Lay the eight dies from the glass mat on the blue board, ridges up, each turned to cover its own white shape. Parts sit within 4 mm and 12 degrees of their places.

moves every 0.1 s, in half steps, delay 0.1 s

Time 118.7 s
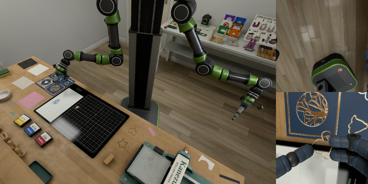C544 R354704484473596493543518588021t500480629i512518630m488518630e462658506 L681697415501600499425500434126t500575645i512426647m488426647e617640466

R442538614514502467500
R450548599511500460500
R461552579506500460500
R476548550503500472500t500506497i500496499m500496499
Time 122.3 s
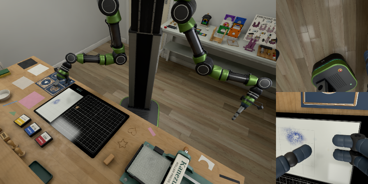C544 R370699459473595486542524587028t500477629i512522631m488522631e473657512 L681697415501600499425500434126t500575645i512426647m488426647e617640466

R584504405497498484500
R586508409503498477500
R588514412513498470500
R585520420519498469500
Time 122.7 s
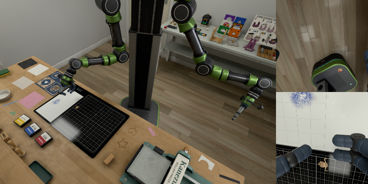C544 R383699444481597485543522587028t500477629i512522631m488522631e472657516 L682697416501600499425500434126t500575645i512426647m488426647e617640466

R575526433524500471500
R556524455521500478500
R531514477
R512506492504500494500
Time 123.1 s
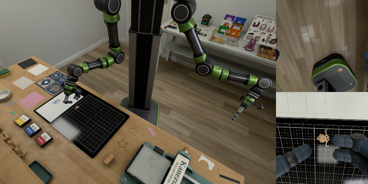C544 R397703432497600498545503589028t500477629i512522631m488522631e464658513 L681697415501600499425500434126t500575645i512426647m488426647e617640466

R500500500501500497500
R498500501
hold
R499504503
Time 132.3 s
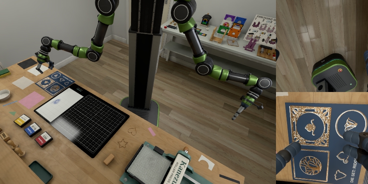C544 R324689505478598500544510589062t500459641i512539642m488539642e428653510 L681697416501600499425500434126t500575645i512426647m488426647e617640466

R539468542502500528500
R527484530
hold
R502498505
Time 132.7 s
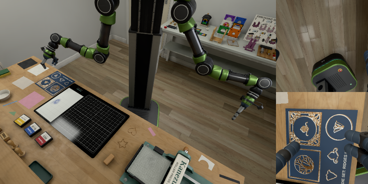C544 R329685510466594501543515589066t500458642i512541643m488541643e437656510 L681697416501600499425500434126t500575645i512426647m488426647e617640466

hold
R499502503500500500500
hold
hold
R510514498500500496500t500508489i500492489m500492489
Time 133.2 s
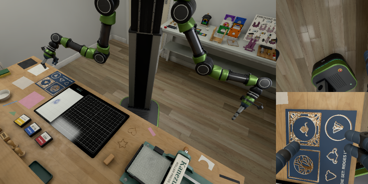C544 R329685510466594501543515589066t500458642i512541643m488541643e437656510 L681697416501600499425500434126t500575645i512426647m488426647e617640466

R523528492500500489500t500512488i500488488m500488488
R539540485499500478500t500511489i500489489m500489489
R550546480499500470500t500510495i500490495m500490495
R553552481500500465500t500500498i500500498m500500498
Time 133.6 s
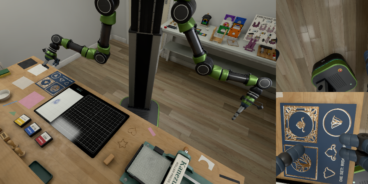C544 R334690508474596501544511589042t500470630i512529631m488529631e439656509 L681697416501600499425500434126t500575645i512426647m488426647e617640466

R551560481499500463500t500509496i500493498m500493498
R540566486498500466500t500502500i500499500m500499500
R528566490498500472500t500509496i500493498m500493498
R515546495498500481500t500500502i500498501m500498501
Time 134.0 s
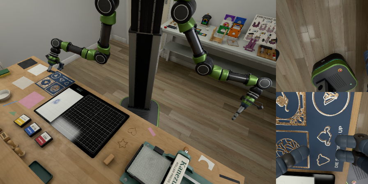C544 R342699505492600500545503589032t500476628i512524630m488524630e439656509 L681697416501600499425500434126t500575645i512426647m488426647e617640466

R505524498t500504499i500496499m500496499
Rt500497502i500501501m500501501
Rt500499502i500501501m500501501
Rt500498502i500501501
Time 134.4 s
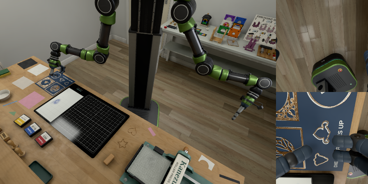C544 R344705504500600500545500589029t500477629i512522630m488522630e437656509 L681697416501600499425500434126t500575645i512426647m488426647e617640466

hold
R499512503
R500534504496500502500
R502552504
R501558502496500502500
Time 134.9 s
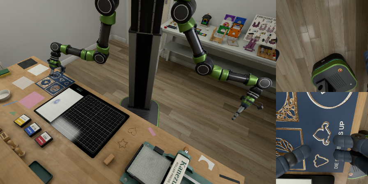C544 R344708505500600499545501589029t500476630i512523630m488523630e437656509 L681697416501600499425500434126t500575645i512426647m488426647e617640466

R501554502
R499548503
R499538503
hold
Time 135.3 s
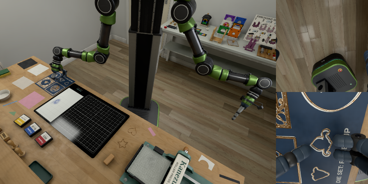C544 R344716505499600498545502589029t500476630i512523630m488523630e437656509 L681697416501600499425500434126t500575645i512426647m488426647e617640466

hold
hold
hold
Rt500503500i500496500m500496500
Rt500504500i500495500m500495500
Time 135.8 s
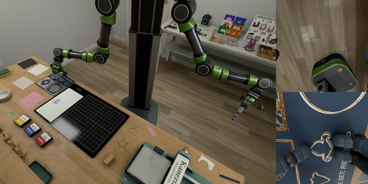C544 R344718505499600497545503589029t500477629i512522630m488523630e437656509 L682697416501600499425500434126t500575645i512426647m488426647e617640466

hold
Rt500504500i500495500m500495500
Rt500504500i500495500m500495500
hold
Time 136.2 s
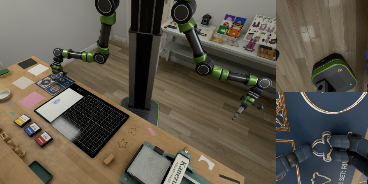C544 R344718504499600497545503589021t500479629i512517630m488517630e437656509 L681697415501600499425500434126t500575645i512426647m488426647e617640466

Rt500504500i500495500m500495500
Rt500501500i500499500m500499500
Rt500503499i500498499m500498499
Rt500506497i500497498m500497498
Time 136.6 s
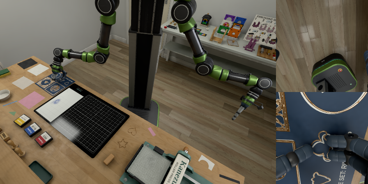C544 R344718505499600497545503589019t500479629i512515631m488515631e437656509 L681697416501600499425500434126t500575645i512426647m488426647e617640466

R501506502
R501496502t500507497i500496498m500496498
R501486502
R501484502
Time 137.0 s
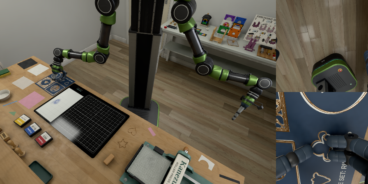C544 R344718505499600497545503589018t500480629i512515630m488515630e437656509 L681697415501600499425500434126t500575645i512426647m488426647e617640466

Rt500503499i500498499m500498499
hold
hold
hold
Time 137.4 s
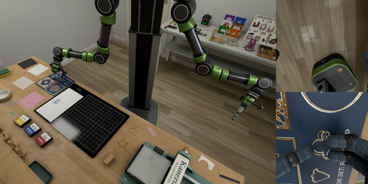C544 R344716505499600498545503589018t500480629i512515630m488515630e437656509 L681697416501600499425500434126t500575645i512426647m488426647e617640466

R501502502500510500500
R503504501500518500500
R503506501500526500500
R503504501500526500500
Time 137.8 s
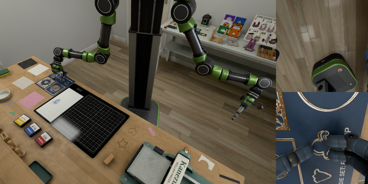C544 R344717505499600498553502585018t500480629i512515630m488515630e439656509 L681697416501600499425500434126t500575645i512426647m488426647e617640466

R503506501500520500500
R503508501
R501508502
R499504503
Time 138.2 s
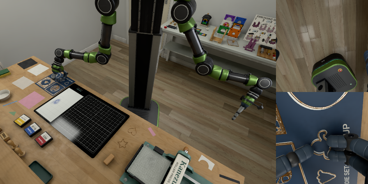C544 R345718504499600498560502580018t500480629i512515630m488515630e441657509 L681697416501600499425500434126t500575645i512426647m488426647e617640466

hold
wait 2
Rt500501499i500500499m500500499
Rt500498500i500505500m500505500
Rt500496501i500508500m500508500
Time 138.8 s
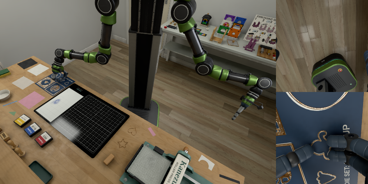C544 R345718505499600498560502580018t500480629i512515630m488515630e441657509 L681697416501600499425500434126t500575645i512426647m488426647e617640466

hold
hold
hold
R499492503
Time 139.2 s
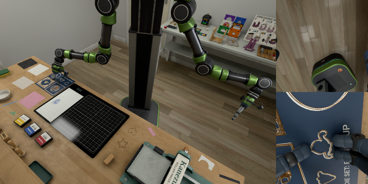C544 R345718505499600498560502580029t500476630i512522631m488523630e441657509 L681697416501600499425500434126t500575645i512426647m488426647e617640466

R499482503
R499466503
R500458500
R500468500
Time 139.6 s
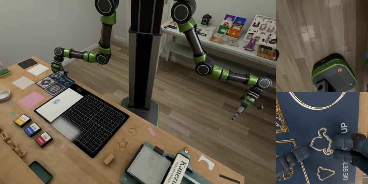C544 R345713505499600498560502580030t500476630i512523631m488523630e441657509 L681697416501600499425500434126t500575645i512426647m488426647e617640466

hold
R499494503
R499498503
hold
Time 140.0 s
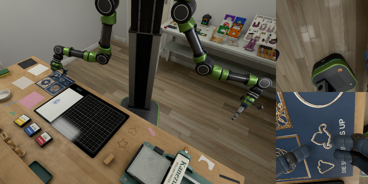C544 R345711505499600498560502580030t500476630i512523631m488523630e441657509 L681697416501600499425500434126t500575645i512426647m488426647e617640466

hold
R487496510501486502500t500502499i500499500m500499500
R477494517501472502500t500504498i500497499m500497499
R469492523501460502500t500502499i500499500m500499500
R470496522500456500500t500504499i500497499m500497499
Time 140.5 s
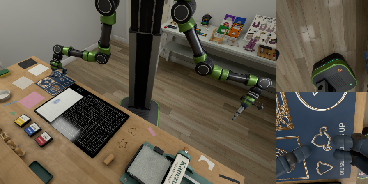C544 R343710506498600498554502584028t500478629i512522630m488522630e439656509 L681697415501600499425500434126t500575645i512426647m488426647e617640466

R472496521500456500500t500499501i500500501m500500501
R476496520500456500500
R477496517503456501500
R479496516503456501500
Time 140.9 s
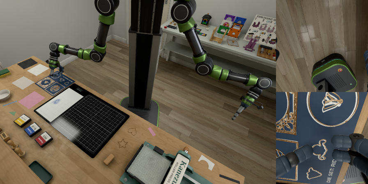C544 R338710509498600498531502595025t500479629i512521631m488521631e429653512 L681697416501600499425500434126t500575645i512426647m488426647e617640466

R479498516502456499500
R480498518502456499500
R478498519502456499500
R478498519502456499500
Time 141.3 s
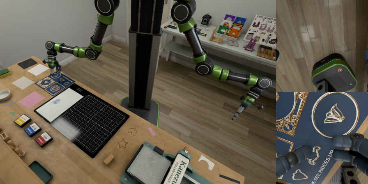C544 R334709512498600499501501600026t500478629i512521631m488521631e419649514 L681697416501600499425500434126t500575645i512426647m488426647e617640466

R476498520500456500500
R474496520499456498500
R471496524501456497500
R469496525501458497500
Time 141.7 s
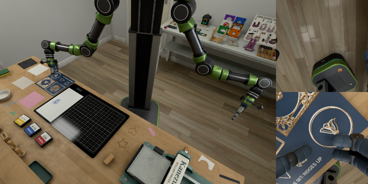C544 R331709515499600499478500597026t500478629i512521631m488521631e411645516 L681697416501600499425500434126t500575645i512426647m488426647e617640466

R477496517502470499500
R487496510
hold
hold
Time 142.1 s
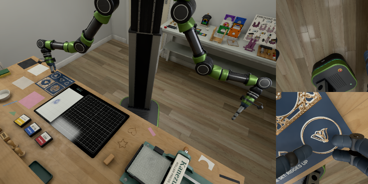C544 R326708518500600500459500591026t500478629i512521631m488521631e403639518 L681697416501600499425500434126t500575645i512426647m488426647e617640466

hold
hold
R500518500497500497500
R500534500495500498500
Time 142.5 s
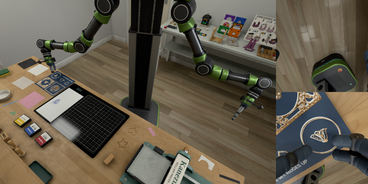C544 R326708518500600500459500591026t500478629i512521631m488521631e403639518 L681697416501600499425500434126t500575645i512426647m488426647e617640466

R501540502
R501536502497500499500
R501536502
R500536500
